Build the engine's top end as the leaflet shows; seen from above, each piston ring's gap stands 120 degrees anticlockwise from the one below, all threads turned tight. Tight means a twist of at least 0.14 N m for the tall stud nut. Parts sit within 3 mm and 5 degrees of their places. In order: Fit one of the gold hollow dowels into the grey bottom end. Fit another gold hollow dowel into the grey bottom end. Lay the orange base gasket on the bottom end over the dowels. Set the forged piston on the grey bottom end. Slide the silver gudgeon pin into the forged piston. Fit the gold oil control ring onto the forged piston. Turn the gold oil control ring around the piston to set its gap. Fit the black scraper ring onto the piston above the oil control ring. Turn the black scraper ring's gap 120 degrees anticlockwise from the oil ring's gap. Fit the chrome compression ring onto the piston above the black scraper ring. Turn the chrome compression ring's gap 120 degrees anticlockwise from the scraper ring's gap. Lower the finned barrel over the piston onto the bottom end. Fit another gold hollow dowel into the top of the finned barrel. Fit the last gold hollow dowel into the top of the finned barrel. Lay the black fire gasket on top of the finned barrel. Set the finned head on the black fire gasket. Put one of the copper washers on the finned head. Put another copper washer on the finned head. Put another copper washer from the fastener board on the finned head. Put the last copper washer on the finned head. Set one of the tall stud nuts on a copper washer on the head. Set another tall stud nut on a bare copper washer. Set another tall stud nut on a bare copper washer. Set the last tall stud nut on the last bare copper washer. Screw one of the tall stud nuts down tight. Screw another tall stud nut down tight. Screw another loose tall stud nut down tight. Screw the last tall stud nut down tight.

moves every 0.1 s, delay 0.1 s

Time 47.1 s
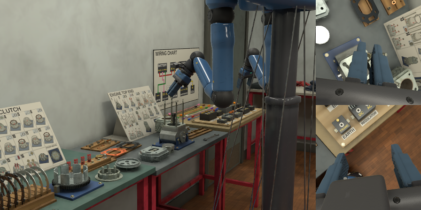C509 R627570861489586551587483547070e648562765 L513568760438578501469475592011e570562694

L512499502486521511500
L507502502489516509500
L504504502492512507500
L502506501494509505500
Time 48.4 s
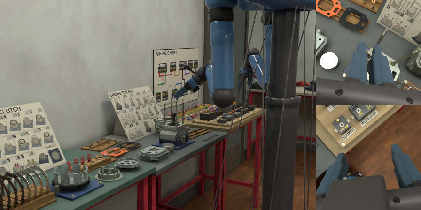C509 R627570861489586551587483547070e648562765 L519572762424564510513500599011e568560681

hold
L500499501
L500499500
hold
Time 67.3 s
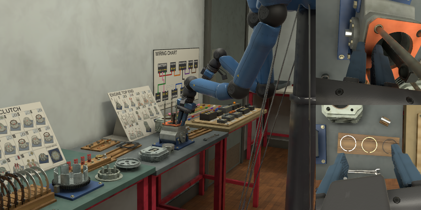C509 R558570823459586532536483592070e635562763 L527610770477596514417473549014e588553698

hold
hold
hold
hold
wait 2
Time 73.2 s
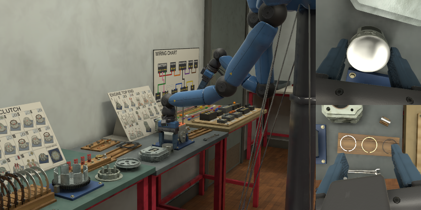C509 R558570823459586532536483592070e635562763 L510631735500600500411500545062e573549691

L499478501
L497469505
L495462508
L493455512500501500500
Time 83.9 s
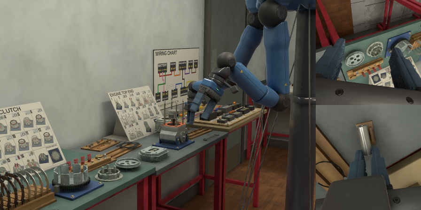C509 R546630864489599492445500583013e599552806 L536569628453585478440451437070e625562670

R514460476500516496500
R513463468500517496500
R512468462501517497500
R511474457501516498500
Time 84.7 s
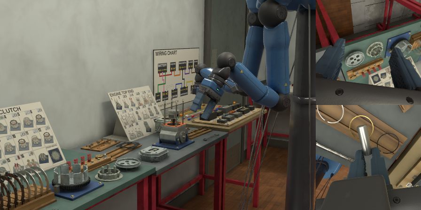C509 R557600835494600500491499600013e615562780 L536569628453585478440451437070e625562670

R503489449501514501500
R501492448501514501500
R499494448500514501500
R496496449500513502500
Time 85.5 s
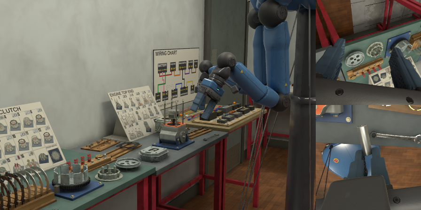C509 R556594790492600506531497595013e634562769 L536569628453585478440451437070e625562670

R477506454499510503500
R473508460499509502500
R472509469499507502500
R473509479499505501500
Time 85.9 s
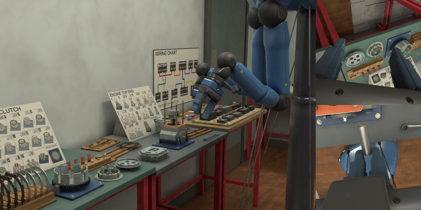C509 R547596770490599507546498589013e629563771 L536569628453585478440451437070e625562670

R476508487499504501500
R481504497
R487501504
R493499504
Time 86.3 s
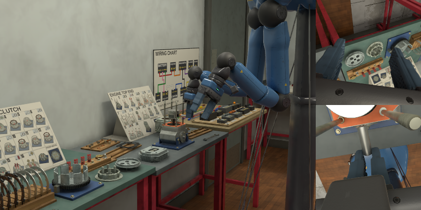C509 R537599764489599507551500586013e620563770 L536569628453585478440451437070e625562670

hold
hold
R500500500
hold
R498500501
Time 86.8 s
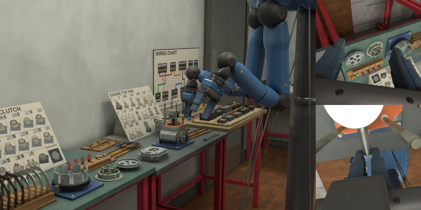C509 R535599765489599507551500586013e618563770 L536569628453585478440451437070e625562670

R496500503
R495500503
R495500503
R495500503501500501500
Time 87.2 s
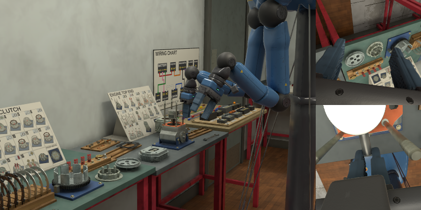C509 R534599766489599506551500586013e617563770 L536569628453585478440451437070e625562670

R496500502
R496499502500500500500
R496499503
R496500503
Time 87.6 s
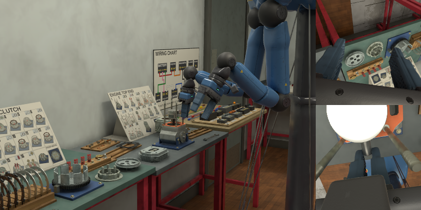C509 R531599767488599507551500586013e615562770 L536569628453585478440451437070e625562670

R495500503
R495499503
R496499503
R497500502
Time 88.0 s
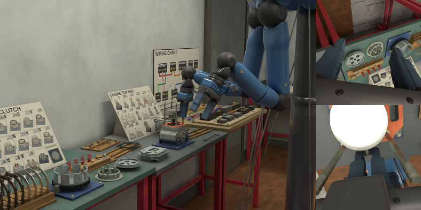C509 R529599769489599507551500586013e613562770 L536569628453585478440451437070e625562670

hold
R498500501
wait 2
R499500501500500500500
hold
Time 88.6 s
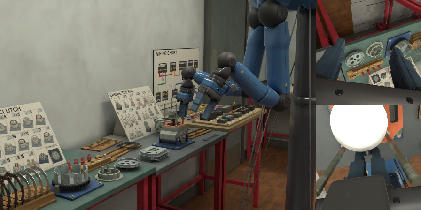C509 R529599769488599508552500586013e613562770 L537569628453585478440451437070e625562670

hold
hold
R500500500500500500500
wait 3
R500500500500500500510
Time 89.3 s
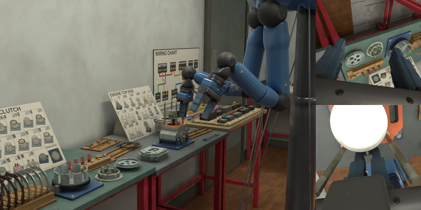C509 R529599769488599508552500586013e613562770 L536569628453585478440451437070e625562670

R500500500500500500509
hold
hold
hold
hold
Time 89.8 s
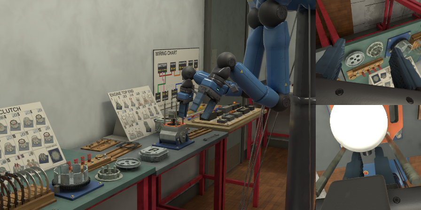C509 R529599769488599508552500586022e613562770 L536569628453585478440451437070e625562670

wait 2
R508496495499499499500
R516493491501500500478
R516494492508504508500
R512498495516508516500
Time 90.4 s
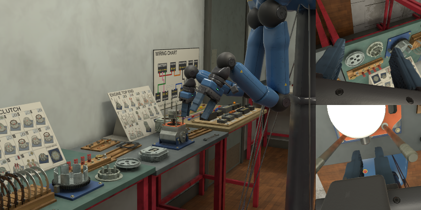C509 R532598767488599508552499586022e616562770 L536569628453585478440451437070e625562670

R507504498520507522500
R502507501520503526500
R496507503516498525500
R492506504512494522500
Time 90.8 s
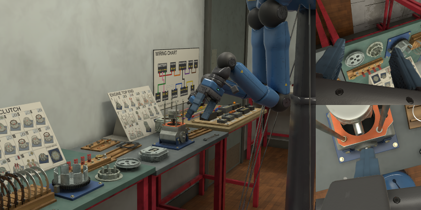C509 R536599766456581538560495580000e632563774 L537569628453585478440451437070e625562670

R491504504509493518500
R491501503506493513500
R491500504503495507500
R490500506501498503500
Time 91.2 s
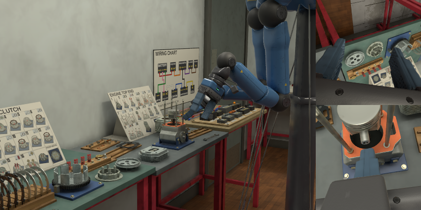C509 R532601767434563541552499585000e641561780 L536569628453585478440451437070e625562670

R489499507
R489499507500500501500
R490500506
R492500505
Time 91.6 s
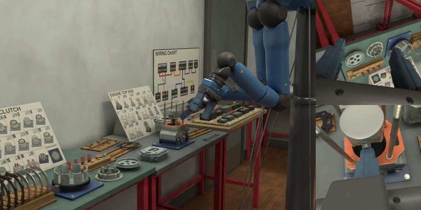C509 R527601770432561541552500586000e640561778 L536569628453585478440451437070e625562670

R494500504
R495500503
hold
hold
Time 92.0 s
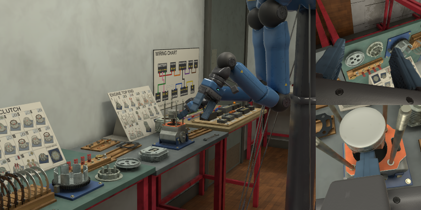C509 R525601772432562541552500586000e639562776 L537569628453585478440451437070e625562670

hold
R507498496
R516497491500500499520
R522499494501503494500
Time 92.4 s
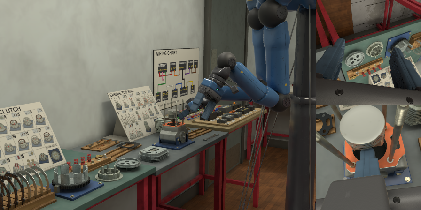C509 R527600770433562541552500586000e639562777 L536569628453585478440451437070e625562670

R524501502502506488500
R526505517501508482500
R527509533500509478500
R524511543497508478500
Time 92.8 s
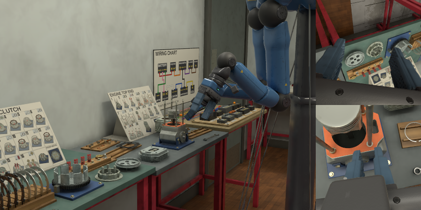C509 R538602775451573547558487580020e640561778 L537569628453585478440451437070e625562670

R521512547495506481500
R519513549494505484500
R518513549494504486500
R516513549493503488500
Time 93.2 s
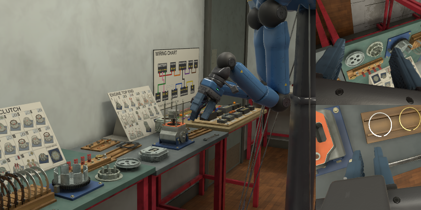C509 R547607796477587544559476577020e640562772 L536569628453585478440451437070e625562670

R514513548492502489500
R513515548490502490500
R512516548489502492500
R512517548489501493500
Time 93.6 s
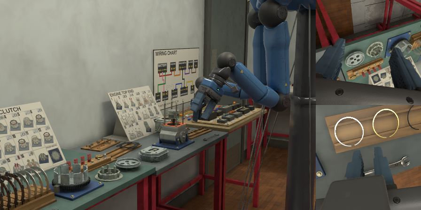C509 R552614817493595531558478578020e632563768 L536569628453585478440451437070e625562670

R511519545487500494500
R509520539486500496500
R507519532486499498500
R505516520488499500500
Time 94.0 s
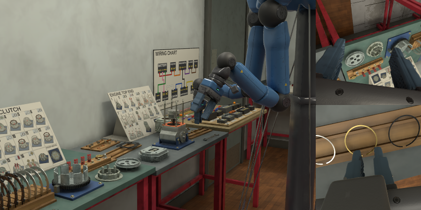C509 R557622835501599511557491582020e619563776 L536569628453585478440451437070e625562670

R502512510492500501500
R501506503496500501500
hold
hold
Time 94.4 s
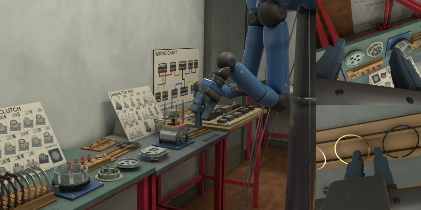C509 R558627839500600500556500583020e614562782 L536569628453585478440451437070e625562670

hold
R500508500
R500515500500501499500
R500514500
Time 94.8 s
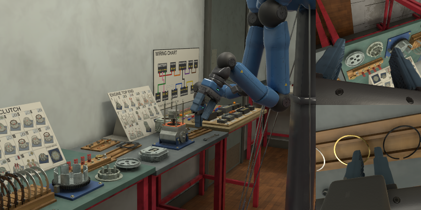C509 R558629839500600500556500583020e614562782 L536569628453585478440451437070e625562670

R500511500500501500500
R500510499
R500508499
R500504500
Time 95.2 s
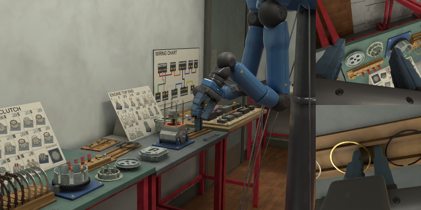C509 R558634839500600500557500582020e613561783 L536569628453585478440451437070e625562670

hold
hold
R501500500500500500480
hold
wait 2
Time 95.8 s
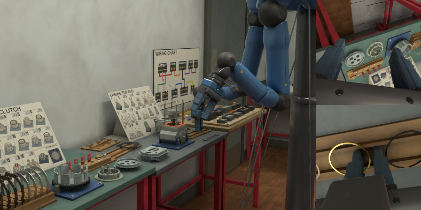C509 R558635839500600500557500582020e613561783 L536569628453585478440451437070e625562670

hold
hold
hold
hold
R500489500 L497500509505499501460
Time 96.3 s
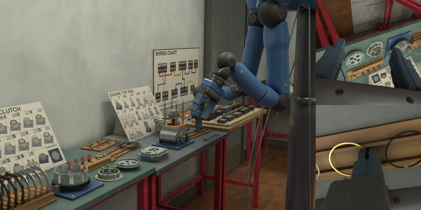C509 R558635839500600500557500582004e613561783 L536569628453585478440451437070e625562670

R500479498 L493501519510499503460
R501476487500501500500 L490503531517498503460
R503476474500502500500 L489504541523497503500
R504480461500502500500 L488504548528496502460
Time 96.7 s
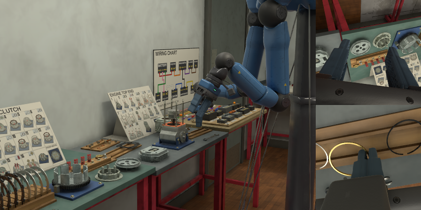C509 R558627835500600500558500581004e615562781 L533570639450586493444462426049e625562669

R505485453500502500500 L488505553533494500472
R506489449499502499500 L489506553535493497500
R506492448499502500500 L492506551534493493500
R506495448 L494506548533492490500
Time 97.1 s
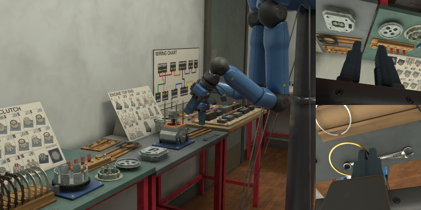C509 R561620815501600501561499580004e625563771 L528573661451582530452503412017e624562668

R506496447499501500500 L496506546532492487500
R506496447499502500500 L499506543531492484500
R507497448499502500500 L501507541530492482500
R506499451499502500500 L502507538528492480500
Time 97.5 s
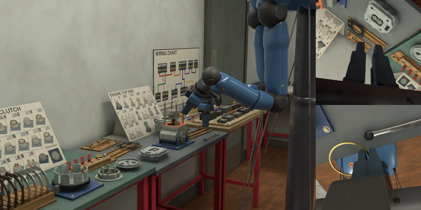C509 R563618792500600501562499578004e638562766 L526576681461569561470552420014e622562666

R505499455499502500500 L503507536527492478500
R504499466499502500500 L504507534525493476500
R503500477 L505508532524493474500
R501500488 L506508531522493473500
